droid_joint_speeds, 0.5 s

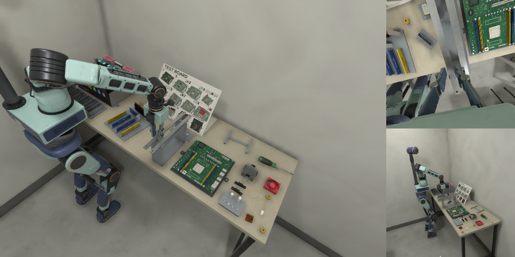R joints 112 53 66 107 -56 61 -23, 229 -433 194, 0 0 -100, 0 -100 0, 27. Torso joints 407. Base. Camera -302 -895 1009, 61 31 -73, 55 -83 11

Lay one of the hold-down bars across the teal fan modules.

[0.00, 0.00, 0.00, 0.01, 0.00, -0.01, 0.01, 0.93, -0.001, 0.000, 0.000, 0.000]
